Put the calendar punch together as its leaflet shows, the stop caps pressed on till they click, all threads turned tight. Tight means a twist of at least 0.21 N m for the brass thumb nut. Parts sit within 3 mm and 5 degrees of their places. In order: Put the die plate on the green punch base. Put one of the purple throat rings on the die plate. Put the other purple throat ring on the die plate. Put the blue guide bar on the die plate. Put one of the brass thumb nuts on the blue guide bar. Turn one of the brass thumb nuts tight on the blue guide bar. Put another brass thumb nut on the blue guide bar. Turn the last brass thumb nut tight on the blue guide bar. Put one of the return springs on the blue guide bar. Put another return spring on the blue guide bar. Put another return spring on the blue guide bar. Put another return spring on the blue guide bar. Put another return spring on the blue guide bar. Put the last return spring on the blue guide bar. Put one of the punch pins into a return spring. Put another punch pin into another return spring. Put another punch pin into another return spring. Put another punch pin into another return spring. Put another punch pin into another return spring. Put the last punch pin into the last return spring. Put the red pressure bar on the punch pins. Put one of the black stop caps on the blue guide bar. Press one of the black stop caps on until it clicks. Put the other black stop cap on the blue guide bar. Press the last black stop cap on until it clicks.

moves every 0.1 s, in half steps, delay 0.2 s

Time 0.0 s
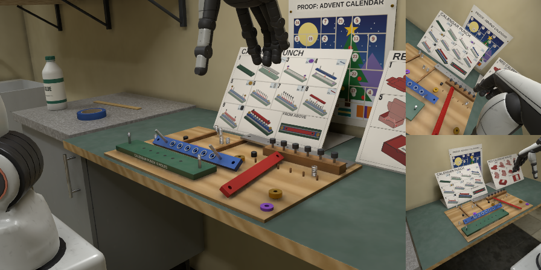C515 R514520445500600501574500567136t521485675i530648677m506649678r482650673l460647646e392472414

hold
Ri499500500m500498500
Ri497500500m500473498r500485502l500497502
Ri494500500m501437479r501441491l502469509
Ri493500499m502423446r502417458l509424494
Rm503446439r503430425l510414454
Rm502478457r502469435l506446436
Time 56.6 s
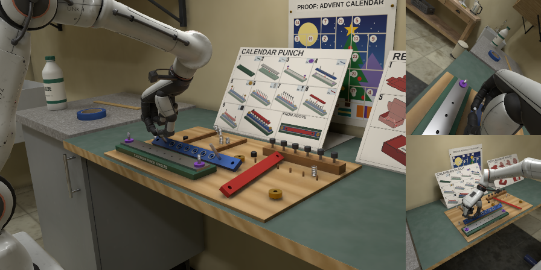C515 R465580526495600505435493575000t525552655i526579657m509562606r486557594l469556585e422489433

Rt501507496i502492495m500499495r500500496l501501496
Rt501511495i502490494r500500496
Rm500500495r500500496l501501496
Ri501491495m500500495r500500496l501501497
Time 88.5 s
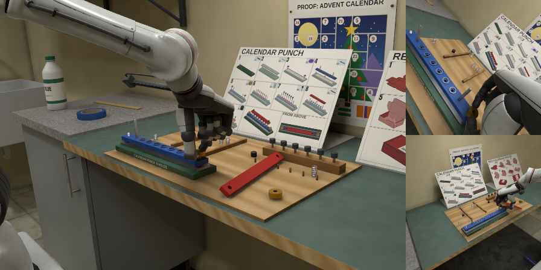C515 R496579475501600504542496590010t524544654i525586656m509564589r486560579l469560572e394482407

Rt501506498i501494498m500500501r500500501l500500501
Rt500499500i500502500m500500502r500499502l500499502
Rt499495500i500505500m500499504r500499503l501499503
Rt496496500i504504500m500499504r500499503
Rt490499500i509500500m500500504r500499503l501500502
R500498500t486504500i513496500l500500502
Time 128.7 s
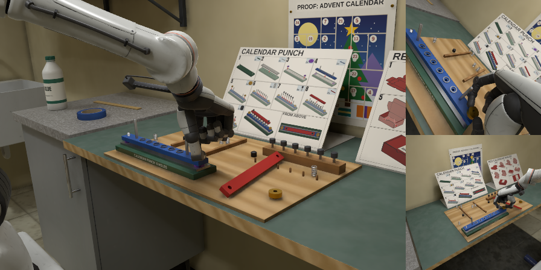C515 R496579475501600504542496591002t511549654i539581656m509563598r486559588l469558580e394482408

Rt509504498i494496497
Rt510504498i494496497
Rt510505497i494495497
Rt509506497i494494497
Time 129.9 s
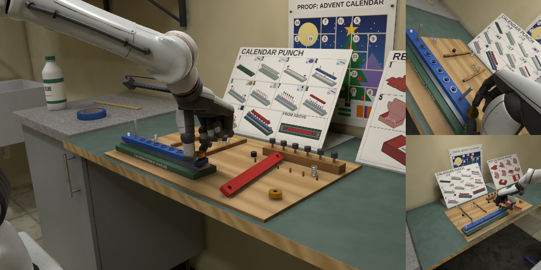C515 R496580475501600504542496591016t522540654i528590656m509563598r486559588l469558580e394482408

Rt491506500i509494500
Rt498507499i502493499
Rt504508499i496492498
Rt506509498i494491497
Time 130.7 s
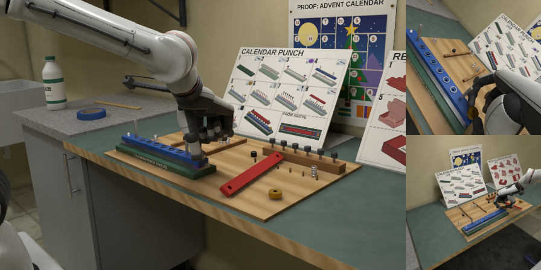C515 R496579475502600504542496591002t511549654i538581657m509563598r486559588l469558580e394482407

Rt510504498i494496497
Rt510504498i494495497
Rt510505497i495495496
Rt509506497i495494496
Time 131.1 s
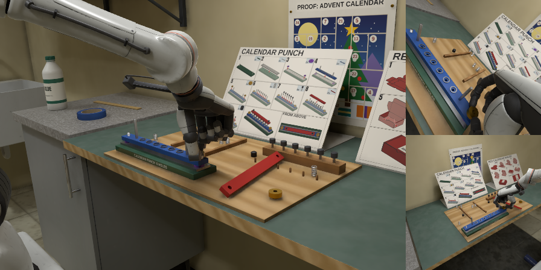C515 R496579475502600504542496591007t517545655i532585657m509563598r486559588l469558580e394482408

hold
Rt503499500i498501500
Rt501496500i499504500
Rt500496500i500504500
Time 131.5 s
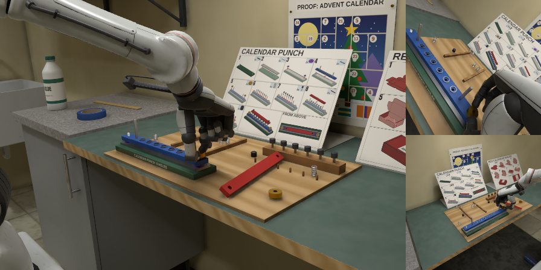C515 R496580475501600504542496591010t523544654i526586656m509563598r486559588l469558580e394482408

Rt496498500i505502500
Rt490501500i510499500
Rt486504500i513496500
Rt488506500i511494500
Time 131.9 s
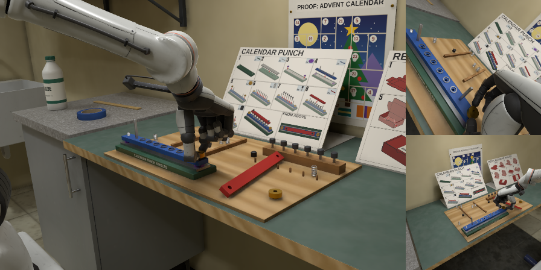C515 R496580475501600504542496591016t521540654i529590657m509563598r486559588l469558580e394482408

Rt495507499i505494499
Rt502508499i498492498
Rt506509498i495491497
Rt506506499i495493498
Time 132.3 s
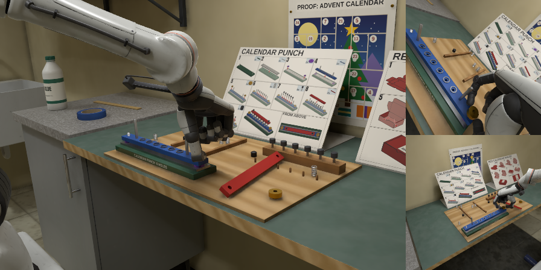C515 R496580475501600504542496591003t509548654i540582656m509563598r486559588l469558580e394482408

Rt506505499i496495498
Rt507504498i495495497
Rt508504498i495496497
Rt509504498i494496497
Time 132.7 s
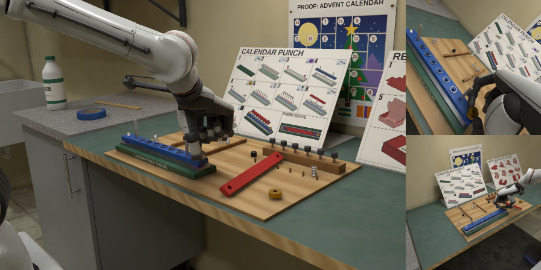C515 R496579475501600504542496591002t511549654i538581657m509563598r486559588l469558580e394482407

Rt510504498i494496497
Rt510505497i494495496
Rt509506497i494494497
Rt508507497
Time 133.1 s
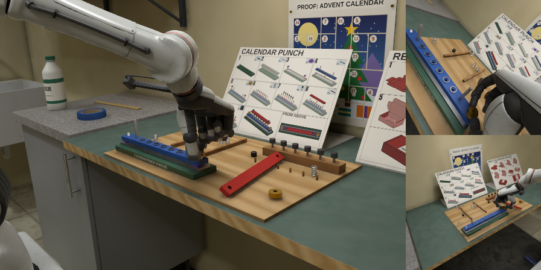C515 R496579475502600504542496591008t517545655i532585657m509563598r486559588l469558580e394482408

Rt504499500i497500500
Rt502497499i499503499
Rt501496499i500505499
Rt498497499i503503499
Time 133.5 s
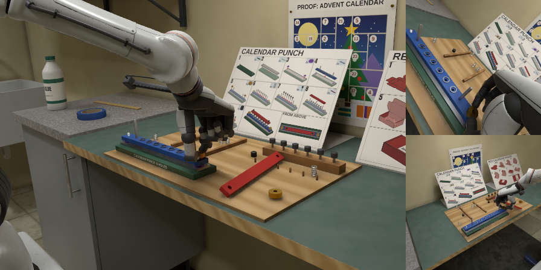C515 R496579475501600504542496591011t524543655i525587657m509563598r486559588l469558580e394482408

Rt492500500i508500500
Rt487503500i513496500
Rt486506500i513494500
Rt492506500i507494500
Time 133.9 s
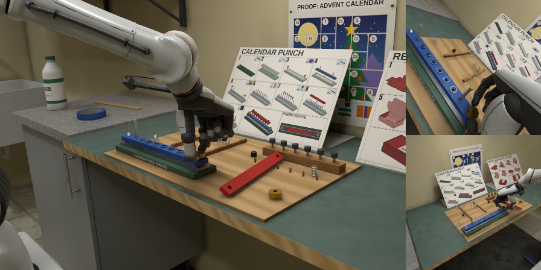C515 R496580475501600504542496591014t516541654i534589656m509563598r486559588l469558580e394482408

Rt499508500i500493499
Rt505509499i495492498
Rt506509498i495492497
Rt506505499i496494498
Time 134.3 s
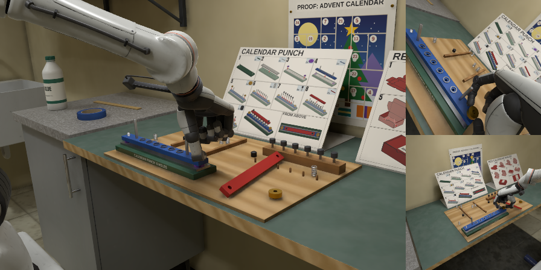C515 R496580475501600504542496591003t509548654i540582656m509563598r486559588l469558580e394482408

Rt507504499i496495498
Rt508503498i495496497
Rt509503498i494496497
Rt509504497i493496496
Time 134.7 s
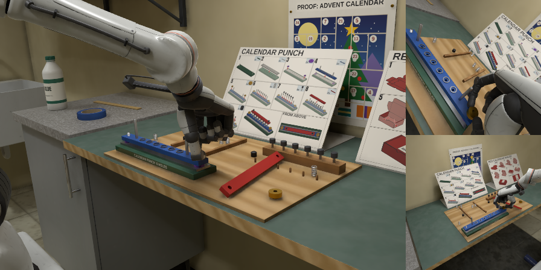C515 R496579475502600504542496591003t512549654i537582657m509563598r486559588l469558580e394482407

Rt510505498i494495497
Rt510506497i495495497
Ri496494497
Rt507507497
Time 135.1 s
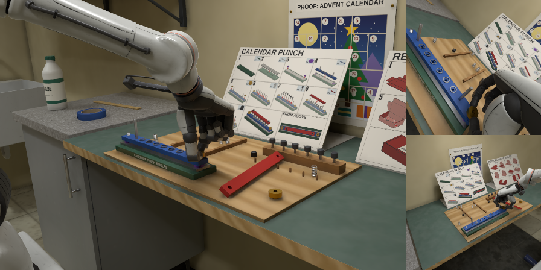C515 R496579475501600504542496591009t520544655i529586657m509563598r486559588l469558580e394482408

Rt503498500i498502500
Rt502495500i500505500
Rt499496500i501504500
Rt494498500i506502500
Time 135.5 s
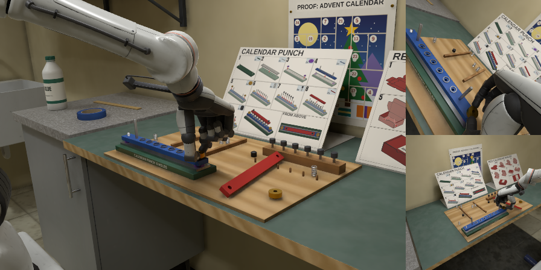C515 R496580475501600504542496591013t524542654i526588657m509563598r486559588l469558580e394482408

Rt488502500i510498500
Rt486505500i513495500
Rt490507499i510494499
Rt497507499i504493499
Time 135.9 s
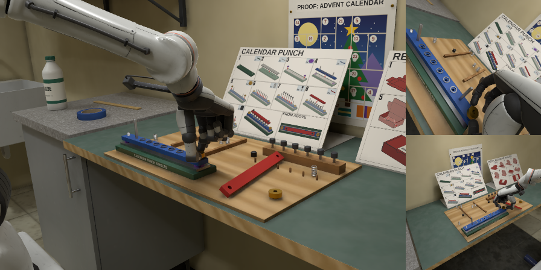C515 R496580475501600504542496591014t515541654i534589657m509563598r486559588l469558580e394482408

Rt503508499i497492498
Rt506509498i494491497
Rt506506499i495494498
Rt506505499
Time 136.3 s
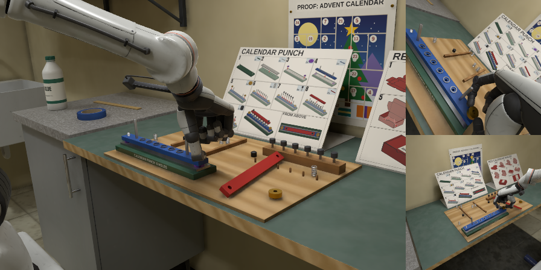C515 R496580475501600504542496591002t510549654i539581656m509563598r486559588l469558580e394482408

Rt507504498i496495497
Rt508503498i495496497
Rt509503498i493496497
Rt510504498i493496497
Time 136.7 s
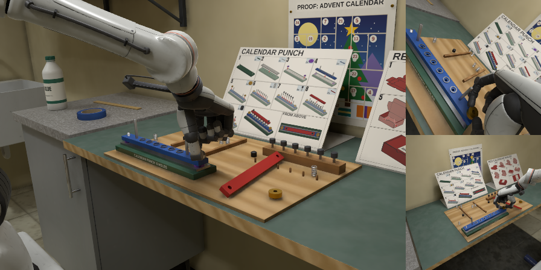C515 R496579475502600504542496591003t512548654i537582657m509563598r486559588l469558580e394482407

Rt510505498i494495497
Rt509506497i495494496
Rt508507497
Rt504499499i498501499
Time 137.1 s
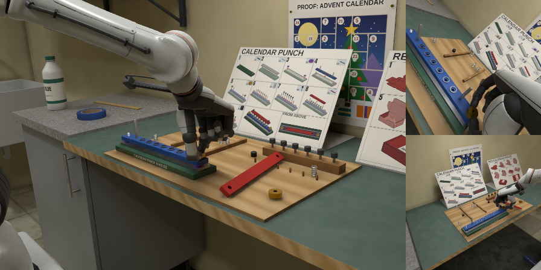C515 R496579475501600504542496591009t521544654i528586657m509563598r486559588l469558580e394482408

Rt502496500i500504500
Rt500496500i500504500
Rt496497500i503503500
Rt490500500i509500500
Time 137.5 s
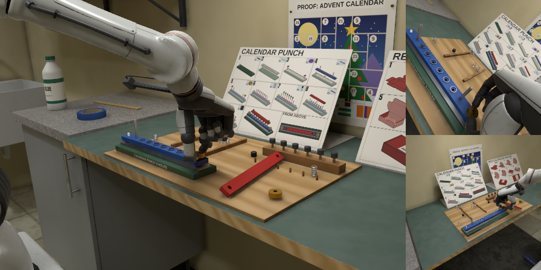C515 R496580475501600504542496591014t525541654i526589657m509563598r486559588l469558580e394482408

Rt486504500i513496500
Rt487506500i512494500
Rt494507499i506493499
Rt501508499i499493498
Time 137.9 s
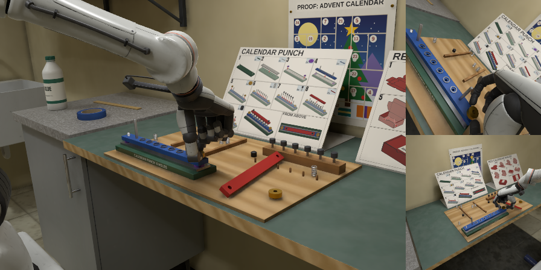C515 R496580475501600504542496591011t510543654i539587657m509563598r486559588l469558580e394482408

Rt505509499i495491498
Rt507507499i495493498
Rt506505499
Rt507504498i496495497
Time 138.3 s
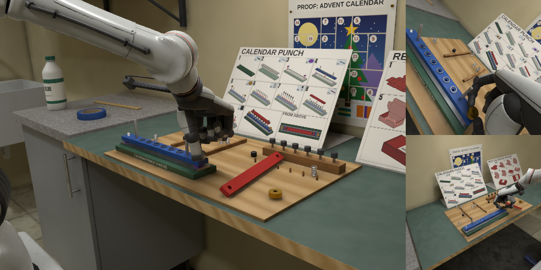C515 R496579475501600504542496591001t510549654i539581656m509563598r486559588l469558580e394482408

Rt508504498i495496497
Rt509504498i494496497
Rt509504498i493496497
Rt510505498i494495497
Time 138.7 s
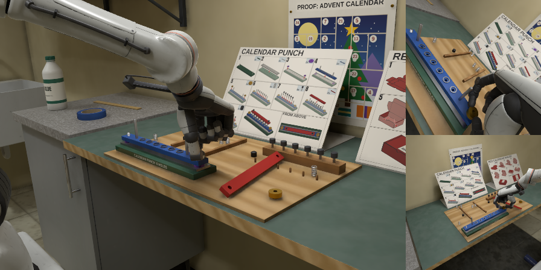C515 R496579475501600504542496591004t513548654i536583657m509563598r486559588l469558580e394482408

Rt510505497i495494496
Rt509506497i496494497
Rt505499499i497500499
Rt502498500i498502500
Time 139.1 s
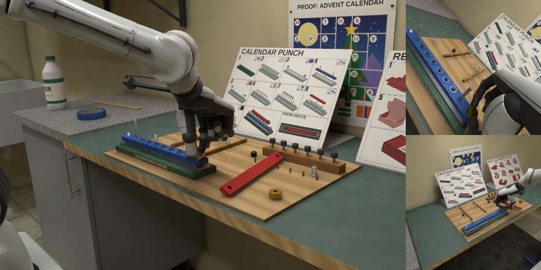C515 R496579475501600504542496591009t522544654i527586657m509563598r486559588l469558580e394482408

Rt501496500i500505500
Rt499497500i502503500
Rt493499500i507501500
Rt487502500i511497500
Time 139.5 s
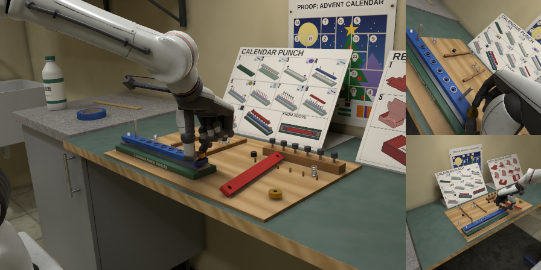C515 R496580475501600504542496591015t524540654i526590657m509563598r486559588l469558580e394482408

Rt486505500i513495499
Rt491506500i509494499
Rt498507500i502493499
Rt504509498i496492498
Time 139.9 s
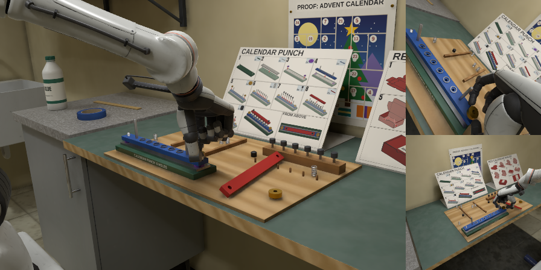C515 R496580475501600504542496591010t510543654i540586656m509563598r486559588l469558580e394482408

Rt506509498i494491498
Rt506506499i495494498
Rt506504499
Rt507504498i495496497
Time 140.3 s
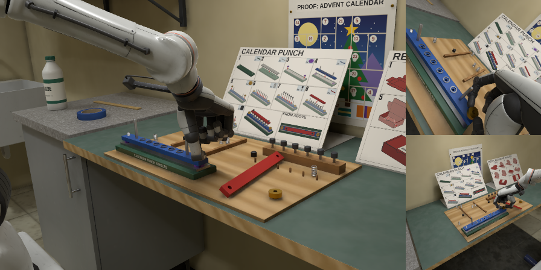C515 R496579475501600504542496591001t511549654i538581656m509563598r486559588l469558580e394482408

Rt509504498i495496497
Rt509504497i494496496
Rt510504497i494495496
Rt510505497i494495497
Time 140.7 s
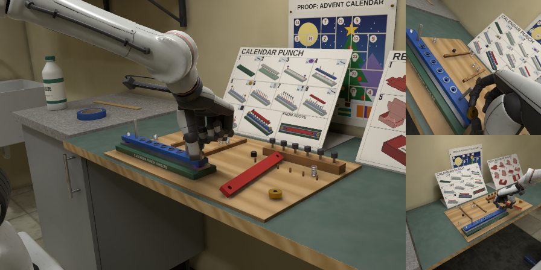C515 R496579475502600504542496591006t515546655i534584657m509563598r486559588l469558580e394482408

Rt509506497i495494497
Rt507507497
Rt503499500i498501500
Rt501496500i499504500
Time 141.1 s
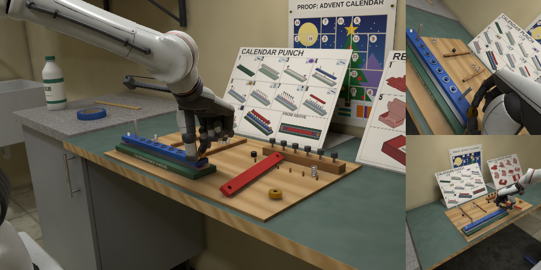C515 R496580475501600504542496591010t523544654i526586657m509563598r486559588l469558580e394482408

Rt500496500i501505500
Rt495498500i505503500
Rt489501500i510499500
Rt486505500i513495500
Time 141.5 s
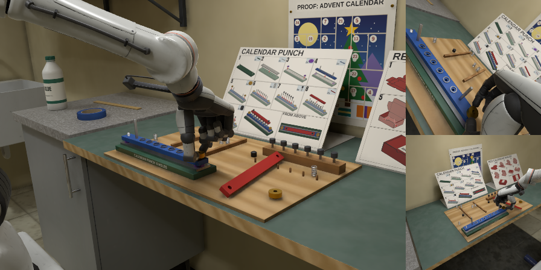C515 R496580475501600504542496591015t524540654i526590657m509563598r486559588l469558580e394482408

R499500498t488506500i511494500
Rt495507500i504494499
Rt502508499i498492498
Rt506509498i495491497
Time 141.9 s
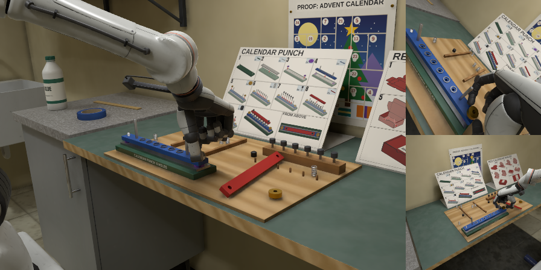C515 R496580475501600504542496591007t508546654i541584657m509563598r486559588l469558580e394482407

Rt507506499
Ri496494498
Rt507504498i495495497
Rt508503498i494495497
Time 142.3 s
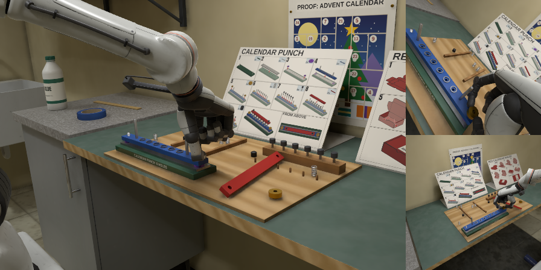C515 R496580475502600504542496591001t511550654i539581657m509563598r486559588l469558580e394482408

Rt509503497i493496496
Rt510504497i494495496
Rt510505497i494495496
Rt509506497i495494497
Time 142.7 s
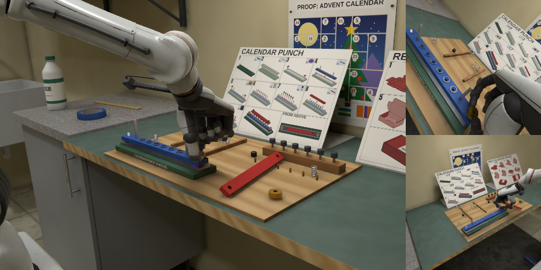C515 R496580475501600504542496591007t516546654i532585657m509563598r486559588l469558580e394482408

Rt508507497i496493497
Rt504499500i498500500
Rt502497500i499503500
Rt501495500i500504500
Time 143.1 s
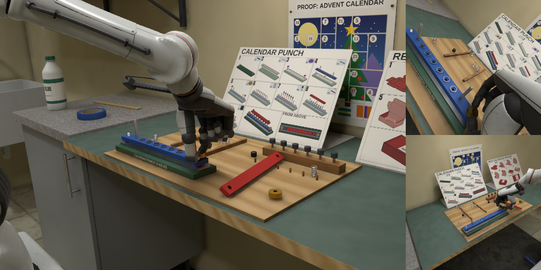C515 R496580475501600504542496591010t524544654i525586657m509563598r486559588l469558580e394482408

Rt498497499i503503499
Rt492499500i508500500
Rt486503500i512497500
Rt486506500i513494500
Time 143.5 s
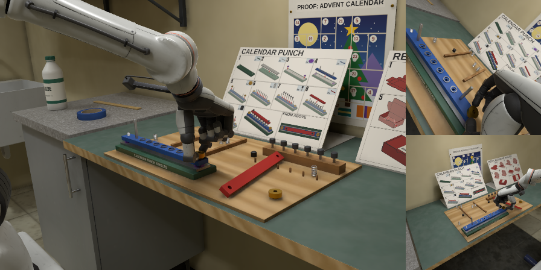C515 R496580475501600504542496591016t523540654i527590656m509563598r486559588l469558580e394482407

Rt492507500i507494499
Rt500508499i501493498
Rt505509499i496492498
Rt506509498i495492497
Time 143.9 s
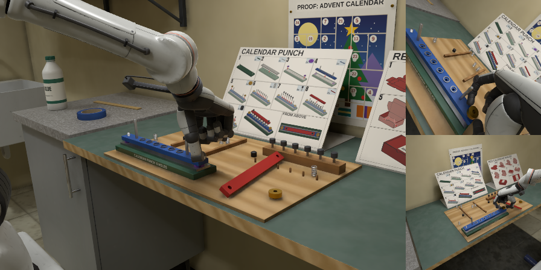C515 R496580475501600504542496591006t508546654i541584656m509563598r486559588l469558580e394482407

Rt506505499i495494498
Rt506504499
R500500500t507503498i494495497
Rt508503498i494495497
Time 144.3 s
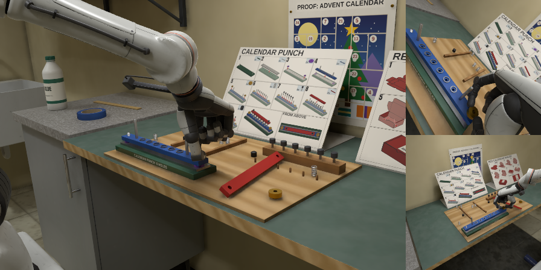C515 R496580475502600504542496591002t512549654i538582657m509563598r486559588l469558580e394482407

Rt509504498i493496497
Rt510505498i494495497
Rt510506497i495495496
Rt509506497i496494497
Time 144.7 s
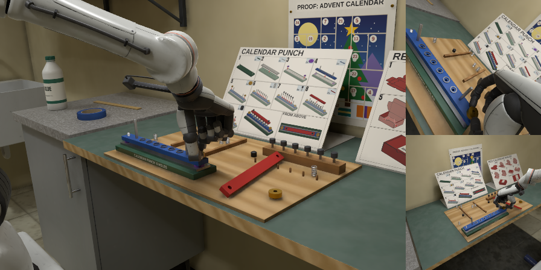C515 R496580475501600504542496591007t516546654i532585657m509563598r486559588l469558580e394482408

Rt507507497
Rt503498500i498502500
Rt501495500i499504500
Rt499496500i501504500
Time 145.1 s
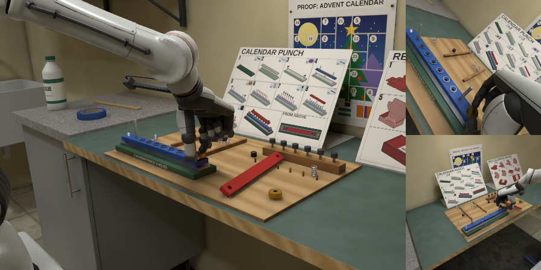C515 R496580475501600504542496591010t524544654i526586657m509563598r486559588l469558580e394482408

Rt494498500i506502500
Rt488502500i511498500
Rt486505500i513495500
Rt490506499i510494499
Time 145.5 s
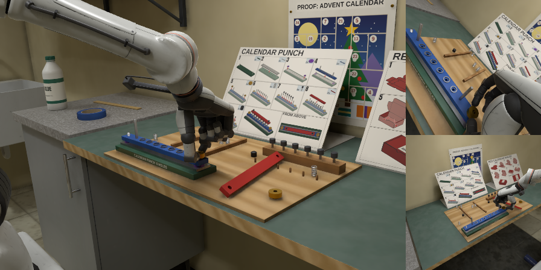C515 R496580475501600504542496591016t520540654i530590657m509563598r486559588l469558580e394482408

Rt497507499i503494498
Rt503508499i497492498
Rt506509499i495491498
Rt506506499i495494498
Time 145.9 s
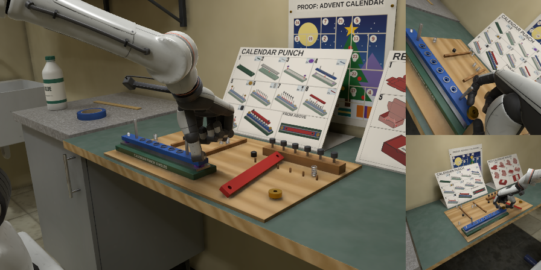C515 R496580475501600504542496591005t509547653i540583656m509563598r486559588l469558580e394482408

Rt506505499
Rt507504498i495495497
Rt508504498i495496497
Rt509504498i494496497
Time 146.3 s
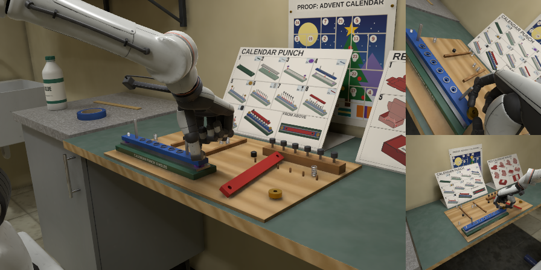C515 R496580475502600504542496591002t511549654i537582657m509563598r486559588l469558580e394482407

Rt510504498i494495497
Rt510505497i494495496
Rt509506497i495494497
Rt508507497
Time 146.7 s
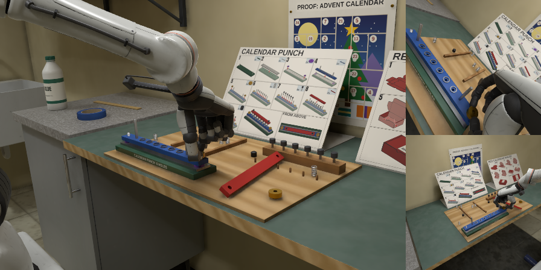C515 R496580475501600504542496591008t519545654i530585657m509563598r486559588l469558580e394482408

Rt504506497i499494497
Rt502502499i499498499
Rt501496500i499504500
Rt501495500i500505500
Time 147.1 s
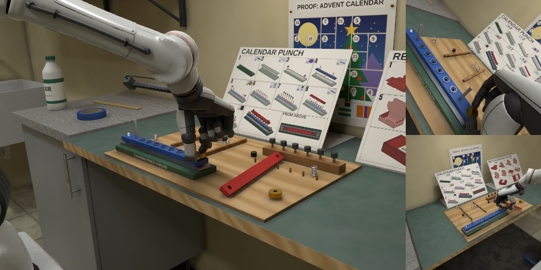C515 R496580475501600504542496591010t523543654i526586657m509563598r486559588l469558580e394482408

hold
Rt500498500
hold
hold
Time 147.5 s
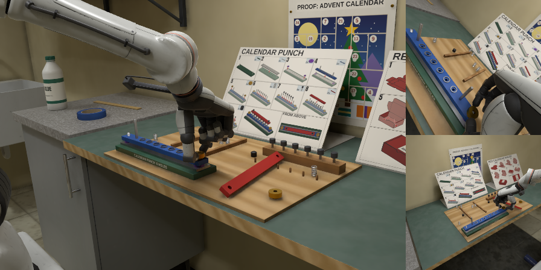C515 R496580475501600504542496591017t524539654i526591657m509563598r486559588l469558580e394482408

Rm500500501r500500501l500499501
Rt500502501i499501500m500499506r499500503l500500502
Rm499499507l500500502
Rt500504501i499497500r500498504l501498504
Rt500505500i500495500
Ri500495500m500500501
Rt500499500i501494500
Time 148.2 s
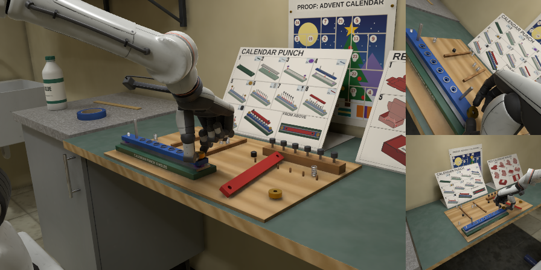C515 R496580475501600504542496591015t524541655i525592657m509562605r486558592l469557583e394482408

Ri501494500
Rt500500499i500498499
Rt500504498i500497497m500500497r500501498l501501498
Rt501507497i501496496m500499495r500500496l501501496
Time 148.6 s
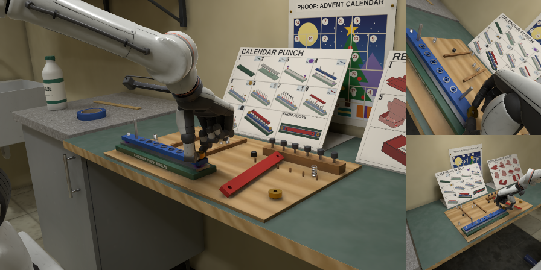C515 R496580475502600504542496590011t524542655i525587658m509562605r486557593l470555585e394482408

Rt501506498i501495497r500500496
Rt501506498i501494498m500500495r500500496l501501496
Rm500500495r500500496l501501497
Rr500500496l501501497
